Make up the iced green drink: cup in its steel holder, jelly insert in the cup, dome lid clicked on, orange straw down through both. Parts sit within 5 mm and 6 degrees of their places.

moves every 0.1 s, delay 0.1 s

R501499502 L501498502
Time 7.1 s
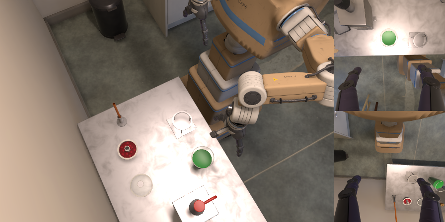C569 R531721419500600500548500412126t500426646i500574647e520643475 L556738319500600500452500588126t500575646i500426647e608658329

B501504500
B504513500
B507525500
B510537500
L502501497 B513547501
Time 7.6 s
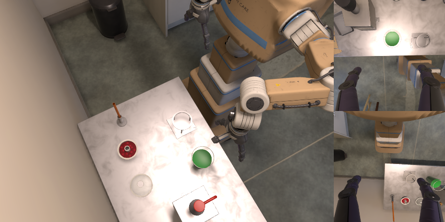C569 R532721413500600500548500412126t500426646i500574647e521643468 L558737312500600500452500588126t500575646i500426647e610658324

B515555501
B516559500
B517562500
B516560501
B514555501
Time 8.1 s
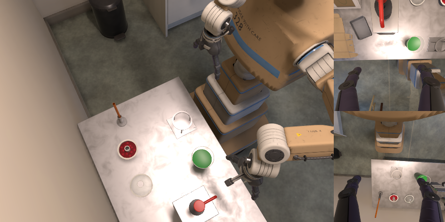C569 R540721380500600500548500412126t500426646i500574647e528643439 L566738280500600500452500588126t500575646i500426647e617658294

B513548501
B511539500
B507527500
B504514500
hold
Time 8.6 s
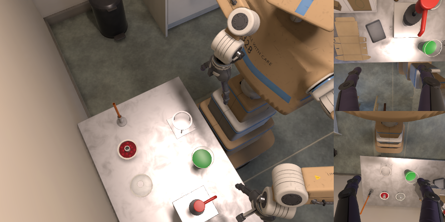C569 R545721359500600500548500412126t500426646i500574647e533643416 L571738259500600500452500588126t500575646i500426647e623658271

hold
hold
hold
hold
hold
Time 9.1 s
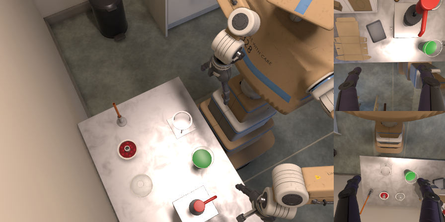C569 R545721359500600500548500412126t500426646i500574647e534643414 L571738259500600500452500588126t500575646i500426647e623658270

hold
hold
R501501502 L501501502
R501507501e496515494 L501507501e498515496
R501514501e493527492 L501514501e497527494
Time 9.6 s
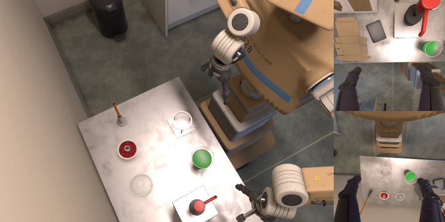C569 R545722359500600500548500412126t500426646i500574647e534643414 L571739259500600500452500588126t500575646i500426647e623658270

R500521502e493532492 L501520501e497530495
R500526502e492534492 L501525502e497528497
R501525502e494532493 L500524502e497525498
R501522502e497528494 L501521502e497522499
R501518502e499524496 L501518502e498520500
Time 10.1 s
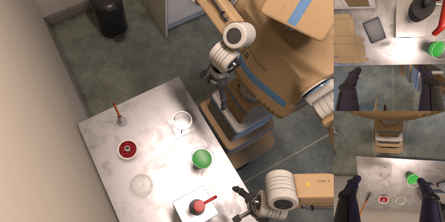C569 R545735359500600500548500412126t500426646i500574647e529659411 L571751259500600500452500588126t500575646i500426647e623672267

R501520502e499523497 L501519502e498521500
R501519502e500522498 L500518501e497521500
R500520502e500522498 L500520501e497522499
R500519502e500521498 L501519502e498521499
R500520502e500521498 L501519502e498521499
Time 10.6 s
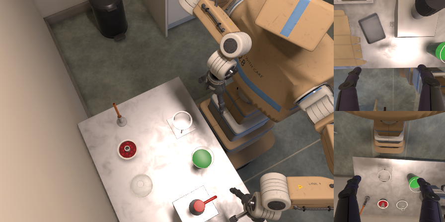C569 R545746359500600500548500412126t500426646i500574647e528671410 L571763259500600500452500588126t500575646i500426647e623683267

R501515502e502518499 L501514502e498518500
R501508502e503513499 L501508502e498514501
Re503505499
hold
hold
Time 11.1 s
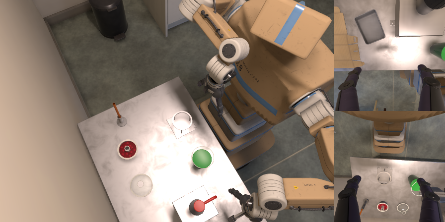C569 R545751359500600500548500412126t500426646i500574647e529679411 L571768259500600500452500588126t500575646i500426647e623691267

hold
hold
R492504498499489502500t500510500i500490500e503496501 L496494510499502502500t500495500i500505500e500495503
R482509494498476504500t500512500i500488500e506492504 L490491520497504505500e503491505
R472512491497464506500t500511500i500489500e504495503 L484492531496506508500t500495500i500505500e503492504
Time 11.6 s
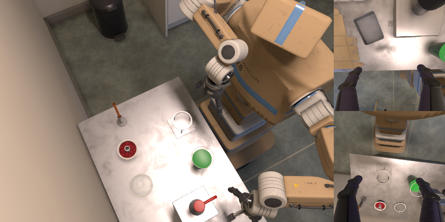C569 R543753358498600500557501418119t500432647i500568647e529678411 L570767261498600499453500589126t500571646i500429647e623690267

R465515488497456508500t500508499i500490499 L480495538496507510500t500497501i500505501
R462516486498452510500t500506500i500489500 L478499542496508511500t500489503i500517504
R461517485498451512500t500505500i500489500 L477502543496508512500t500498501i500504501
R462517486499451512500t500506500i500488500 L477504543496508512500t500493501i500512502
R462517486500451513500t500507500i500489500 L477506544497508512500t500505498i500491497
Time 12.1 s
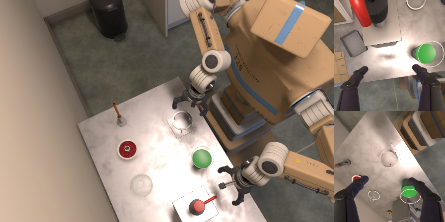C569 R523761350486599490598513487090t500444646i500551647e529678412 L558767281479597492466501594106t500563648i500441649e623688269

R462517486501452514500t500508500i500489500e497505497 L477507543497508512500t500505498
R462517486501453515500t500508500i500490500e495507496 L477507542498508512500
R462517486502453516500t500508500i500495500e486516497 L478507541498508512500
R462517486503453517500t500508500i500496500e479523498 L480507537498508511500
R461518485503452518500t500508500e475528500 L484506531499506509500
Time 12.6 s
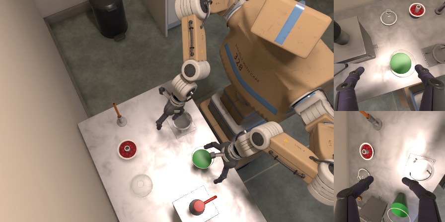C569 R502771342476594477566533567064t500456646i500537647e525682410 L545771302458590491479501598118t500568646i500433647e610686273

R461517486504454519500t500502500i500495499e477528501 L489503522500504506500
R462517487504455521500t500510498i500481496e480527501 L495501511500502503500
R461517485504455522500t500504499i500495499e480530502
R461518486505456523500t500502500i500505501e481533502 L501499502
R461518486505456524500t500498501e481537503
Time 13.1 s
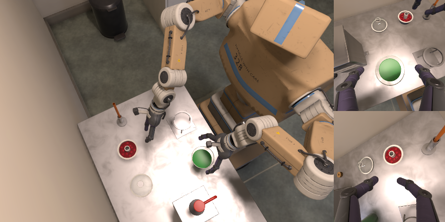C569 R481781333469587461480534592043t500466645i500526645e514696410 L541772310451587492484500599119t500568646i500433646e602687277

R462517487505459525500e484537504
R463517487505461525500e488539501
R470513490504468521500e492534500
R479509494502478515500e496524499
R489505498500488509500e498515500
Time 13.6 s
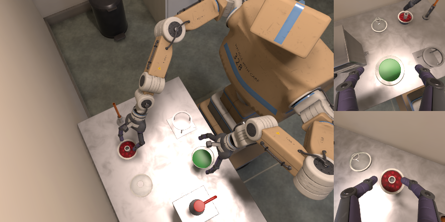C569 R463789325467578447418504557053t500465646i500534647e508714411 L540773310451587492484500599119t500568646i500433646e602687277

hold
hold
hold
hold
hold
L501497502
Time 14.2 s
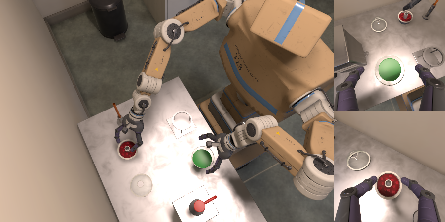C569 R461790325467576445414500552053t500465646i500535647e507716411 L541773310451587492484500599119t500568646i500433646e602687277

R502498503
hold
hold
hold
L501507501t500487500i500512500
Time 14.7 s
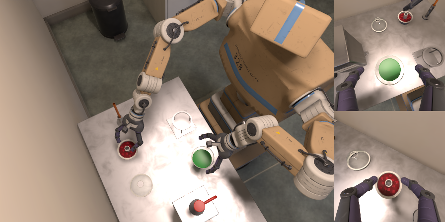C569 R461790325467576445415500552053t500465646i500535647e506716412 L541772310451587492484500599119t500568646i500433646e602686277

L501515501
L501520501i500512500
L501521501t500495500i500512500
L501519501t500497500i500512500
L501517501t500496500i500505500
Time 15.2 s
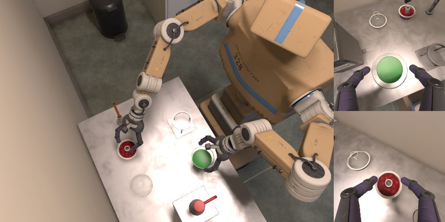C569 R461790325467576445415500552053t500465646i500535647e506716412 L541782310451587493484500599088t500554646i500450647e598692276

L501514502t500498500i500501500
L500510502t500500501i500508500
L500505502t500496501i500515500
Lt500493500i500519499
Lt500492500i500516499
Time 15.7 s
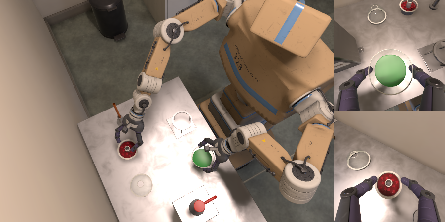C569 R461790325467576445415500552053t500465646i500535647e506716412 L541788310451587492484500599082t500553647i500454646e595697275

Lt500487499i500520498
Lt500487500
hold
L501497501
L501488501
L500477503
L496469512
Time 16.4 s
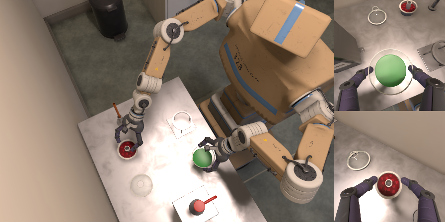C569 R461790325467576445415500552053t500465646i500535647e506716412 L541785310451587492484500599081t500552646i500454646e595696275

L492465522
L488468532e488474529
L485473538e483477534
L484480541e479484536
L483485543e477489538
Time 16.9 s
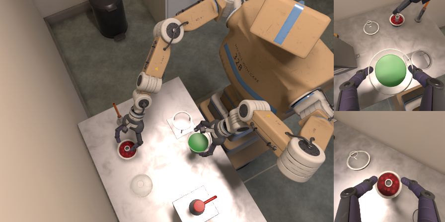C569 R461790325467576445415500552053t500465646i500535647e506716412 L535770324451587492484500599081t500552646i500454646e592683287

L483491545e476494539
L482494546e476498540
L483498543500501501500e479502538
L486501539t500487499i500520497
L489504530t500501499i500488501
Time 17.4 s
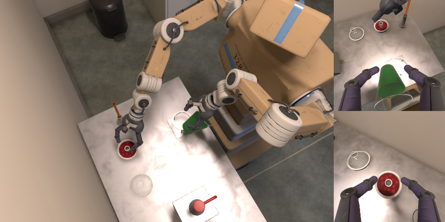C569 R461790325467576445415500552053t500465646i500535647e506716412 L525767347451587492485500599053t500541646i500471645e579679309

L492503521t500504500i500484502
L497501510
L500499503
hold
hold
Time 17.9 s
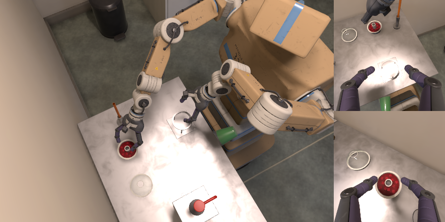C569 R461790325467576445415500552053t500465646i500535647e506716412 L522769355451587492485500599069t500544646i500458647e575681318

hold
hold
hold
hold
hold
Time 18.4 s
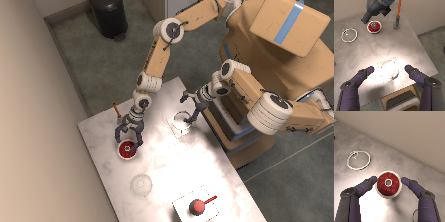C569 R461790325467576445415500552053t500465646i500535647e506716412 L522769355451587493485500599070t500544646i500458647e575681318

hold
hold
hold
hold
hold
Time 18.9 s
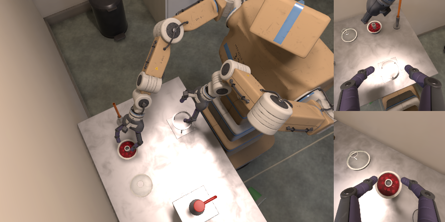C569 R461790325467576445415500552053t500465646i500535647e506716412 L522769355451587493485500599070t500544646i500458647e575681318

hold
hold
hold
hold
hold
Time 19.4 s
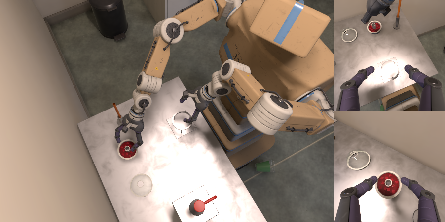C569 R461790325467576445415500552053t500465646i500535647e506716412 L522769355451587493485500599070t500544646i500458647e575681318

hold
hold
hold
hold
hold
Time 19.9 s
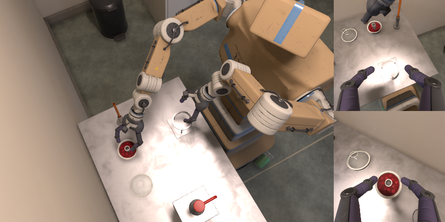C569 R461790325467576445415500552053t500465646i500535647e506716412 L522769355451587493485500599070t500544646i500458647e575681318

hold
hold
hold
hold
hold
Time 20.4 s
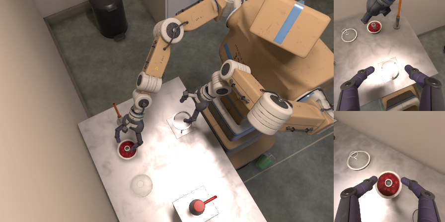C569 R461790325467576445415500552053t500465646i500535647e506716412 L522769355451587493485500599070t500544646i500458647e575681318

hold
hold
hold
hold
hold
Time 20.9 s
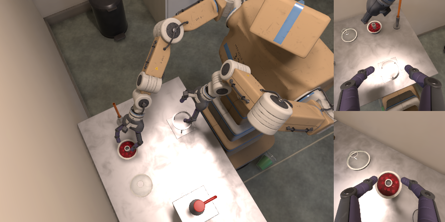C569 R461790325467576445415500552053t500465646i500535647e506716412 L522769355451587493485500599070t500544646i500458647e575681318

hold
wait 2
B499500501
B497500501
B496499501
B495499502
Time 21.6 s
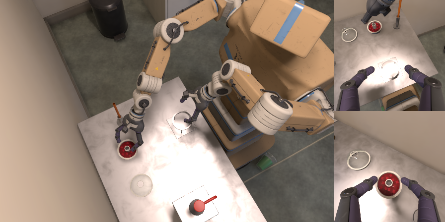C569 R461790325467576445414500552053t500465646i500535647e507716412 L522769355451587492485500599070t500544646i500458647e576681318

B494499503
B493499503
B492499504
B491499504
B491499504
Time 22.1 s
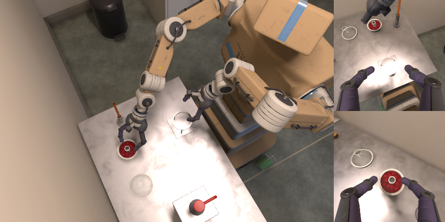C569 R465790326467576444414500551053t500465646i500535647e509716413 L525769356451587492484500599070t500544646i500458647e579681320

B490499504
B490499505
B489499505
B489499505
B490499504
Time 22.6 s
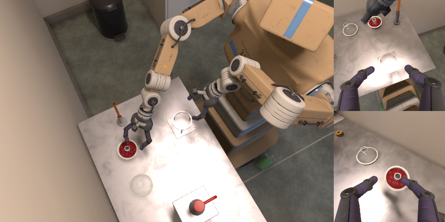C569 R471790326468576444413500549053t500465646i500535647e514716415 L530769358451587491482500598070t500544646i500458647e585681323

B490499504
B490499504
B491499504
B492499504
B493499503
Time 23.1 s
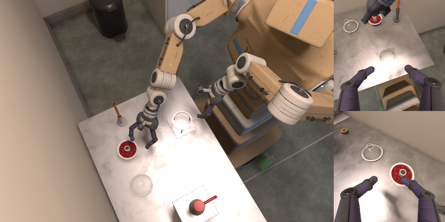C569 R476790327469576443412500548053t500465646i500535647e518716416 L535769360451587490481500598070t500544646i500458647e591681325

B494499503
B495499502
B496500501
B498500501
hold
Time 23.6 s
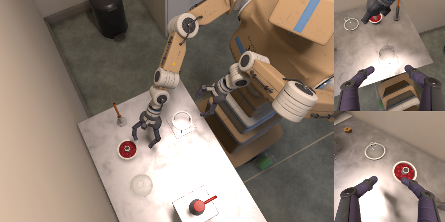C569 R479790328470576443412500547053t500465646i500535647e520716417 L538769361451587490480500598070t500544646i500458647e594681327

hold
B499500500
hold
B499500501
B498500501
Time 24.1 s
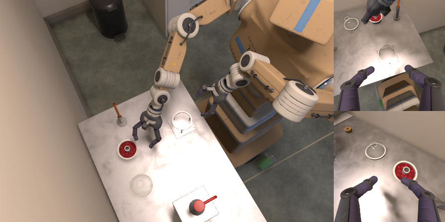C569 R480790328470576443412500547053t500465646i500535647e520716417 L539769361451587490480500598070t500544646i500458647e594681327

hold
B498499501
B497499501
B497500501
B497500502
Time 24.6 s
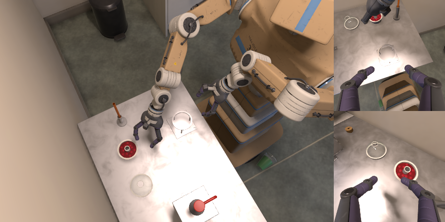C569 R481790328470576443412500547053t500465646i500535647e521716418 L540769362451587490479500598070t500544646i500458647e595681328

B497500502
B496499502
B496499502
B496500502
B495500502
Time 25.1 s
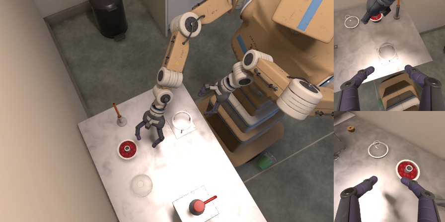C569 R483790329470576443411500546053t500465646i500535647e522716418 L541769362451587489479500598070t500544646i500458647e597681329

B495499502
B495499502
B495500502
B495500502
B495499502
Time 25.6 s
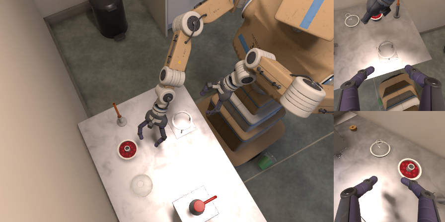C569 R485790329471576442411500545053t500465646i500535647e525716419 L544769363451587489478500598070t500544646i500458647e600681330

B494499502
B494499503
B495499503
B495500502
B495500502
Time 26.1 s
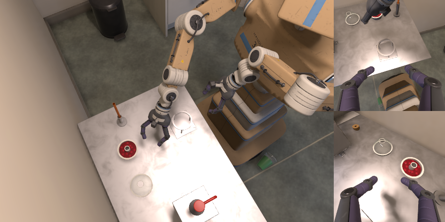C569 R489790330471576442411500545053t500465646i500535647e527716420 L547769365451587488477500597070t500544646i500458647e603681332

B494499502
B494499503
B495499503
B495500502
B495500502
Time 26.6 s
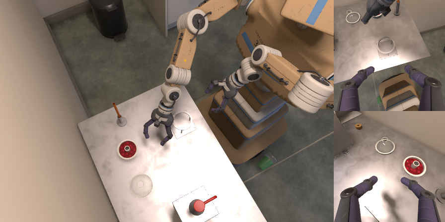C569 R492790331472576442410500544053t500465646i500535647e529716421 L549768366451587488476500597070t500544646i500458647e606681334

B495499502
B495499502
B495500502
B496500502
B496499502
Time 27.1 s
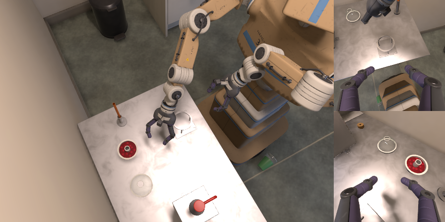C569 R494790331472576442410500543053t500465646i500535647e531716422 L552769367452587488475500597070t500544646i500458647e609681335

B496499502
B497500501
B497500501
L501499500 B497500501
B498500501
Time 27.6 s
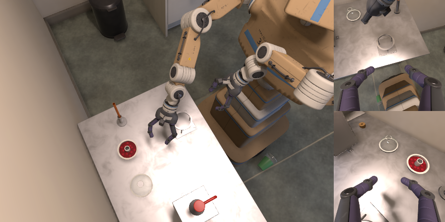C569 R496790332473576442410500543053t500465646i500535647e532716423 L553769367452587487475500597070t500544646i500458647e611681336

B498499501
hold
B498500501
hold
hold
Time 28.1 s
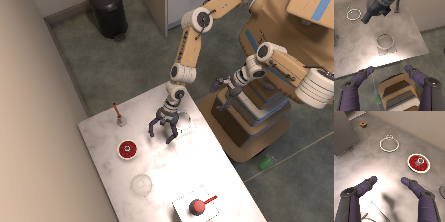C569 R497790332473576442409500542053t500465646i500535647e533716423 L554769368452587487474500597070t500544646i500458647e612681337

hold
B496499502
B487498506
B476497510
B466496515
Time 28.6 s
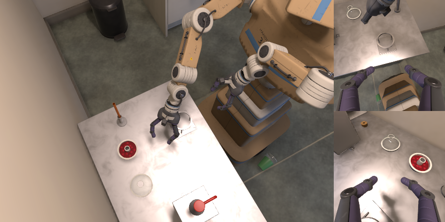C569 R499791332473577441409500542053t500465646i500535647e535716424 L556769369452587487474500596070t500544646i500458647e614681339

B456495520
B448493523
B440492526
B437491528
B433491530
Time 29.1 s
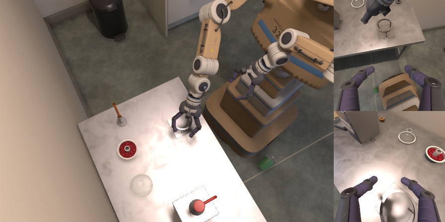C569 R525790340478576439406500535053t500465646i500535647e552716434 L579768381453587483467500594070t500544646i500458647e638681355

B433491529
B436491528
B441491526
B446492524
B454494521
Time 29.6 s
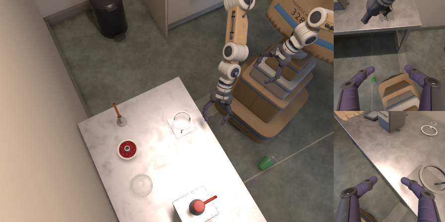C569 R558790353484576437403500525053t500465646i500535647e576717449 L607769399455587478457500590070t500544646i500458647e669682379

B464496516
B475497511
B486498506
hold
hold
